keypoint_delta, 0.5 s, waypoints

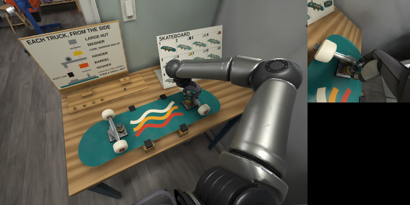R 175 510 434, 0 100 0, 100 0 0, 15, tips 12 20 104, 12 59 105, 6 36 63, -9 34 55. Base. Head -25 52. Camera 636, 0 79 62, 100 0 0

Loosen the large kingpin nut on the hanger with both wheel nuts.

R501500499506501499493501500t500504500i500495500m500500500r500500500 B500500500
